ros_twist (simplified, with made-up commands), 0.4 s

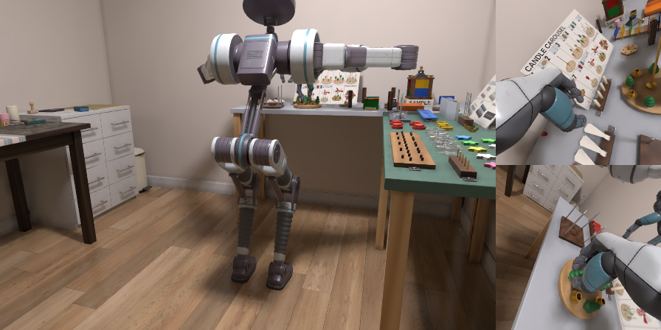R 607 -96 867, 19 -2 -98, 31 95 4, 13, tips 21 40 153, 33 74 155, 9 73 154. L 815 69 965, -1 0 -100, -70 72 0, 30, tips 21 -33 153, 34 -83 154, 9 -83 154. Base. Camera -1533 -490 1032, 91 33 -26, 33 -94 -2

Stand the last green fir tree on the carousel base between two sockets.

right_twist: {linear: {x: 0.000, y: 0.000, z: -0.013}, angular: {x: 0.00, y: 0.00, z: 0.00}}
right_gripper: {position: 0.000}
right_thumb: {thumb_x: 0.000, thumb_y: 0.000, thumb_z: 0.000}
right_index: {index_x: 0.000, index_y: 0.000, index_z: 0.000}
right_middle: {middle_x: 0.000, middle_y: 0.000, middle_z: 0.000}
left_twist: {linear: {x: 0.000, y: 0.000, z: 0.000}, angular: {x: 0.00, y: 0.00, z: 0.00}}
left_gripper: {position: 0.030}
left_thumb: {thumb_x: 0.000, thumb_y: 0.000, thumb_z: 0.000}
left_index: {index_x: 0.000, index_y: 0.000, index_z: 0.000}
left_middle: {middle_x: 0.000, middle_y: 0.000, middle_z: 0.000}
cmd_vel: {linear: {x: 0.000, y: 0.000}, angular: {z: 0.000}}
